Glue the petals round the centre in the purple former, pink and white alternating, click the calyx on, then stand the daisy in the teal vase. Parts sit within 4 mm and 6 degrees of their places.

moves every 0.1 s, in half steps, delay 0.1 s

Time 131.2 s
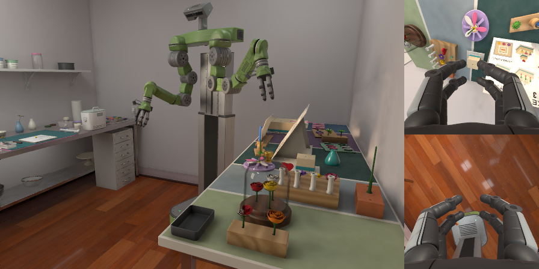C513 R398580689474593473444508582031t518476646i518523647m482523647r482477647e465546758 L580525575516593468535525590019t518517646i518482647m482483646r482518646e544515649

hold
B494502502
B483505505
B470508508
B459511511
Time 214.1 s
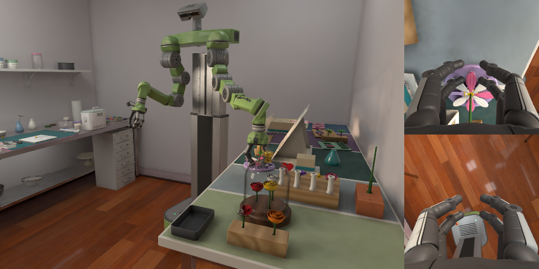C513 R394580668478593470434508574031t518476646i518523647m482523647r482477647e452546745 L564597544500600499406501535027t518522646i518478647m482478647r482521646e542524618

L501436509498496501500t500499500i500502500m500503500r500498500e500496512
L501422513498494501500i500500501m500500501r500500501e500492512
L503406512497494502500i500502500m500502500r500498500
L503394512497494502500i500499500m500499500r500501500
L502388515498492501500
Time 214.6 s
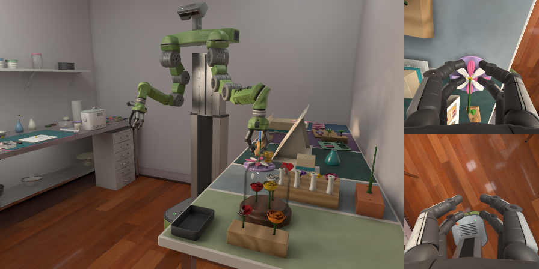C513 R394580668478593470434508574031t518476646i518523647m482523647r482477647e452545746 L564579545500600497405501532024t518520646i518480647m482481647r482520647e541521621

L502384515498492501500i500499500r500501500
L502384515497492502500
L503386517497492502500
L504388519497490502500
L505392523496488500500
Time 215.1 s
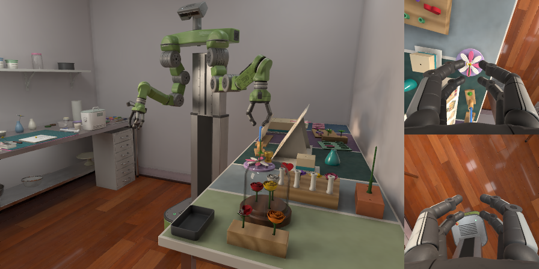C513 R394580668478593470434508574031t518476646i518523647m482523647r482477647e452545746 L565549548499600492403501525024t518520646i518480647m482480647r482520646e542508623

L506406536491480501500
L508426551485470502500
Re501500502 L513450567479460501500e492518568
L515466580477454500500
L513484579477454497500
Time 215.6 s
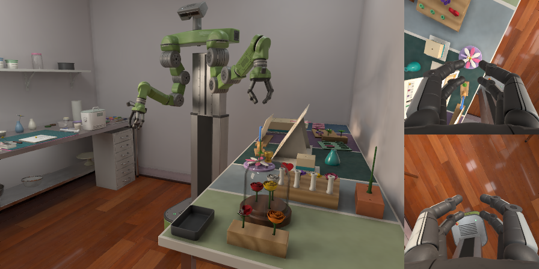C513 R394580668478593470434508574031t518476646i518523647m482523647r482477647e452545746 L567527559502598480400503502024t518520646i518480647m482480647r482520646e541501635

L511494568481460495500
L508502549488470496500
L504502530493480497500
L501502513
hold
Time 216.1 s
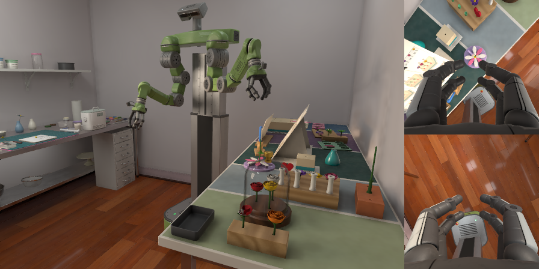C513 R394580668478593470434508574031t518476646i518523647m482523647r482477647e452545746 L570524574514593467405504470024t518520646i518480647m482480647r482520646e536514649

hold
hold
L500498504
B496502501
B488505503
